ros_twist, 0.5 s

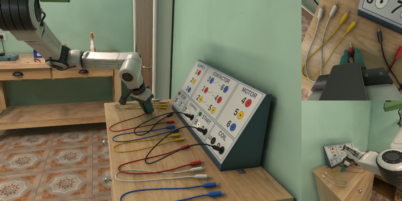R 765 212 19, 40 29 -87, 58 -81 0, 20. Base. Camera 544 -863 451, 20 92 -33, 98 -21 1

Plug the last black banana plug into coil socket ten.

twist: {linear: {x: -0.020, y: -0.016, z: 0.045}, angular: {x: 0.00, y: 0.00, z: 0.00}}
gripper: {position: 0.020}
cmd_vel: {linear: {x: 0.000, y: 0.000}, angular: {z: 0.000}}
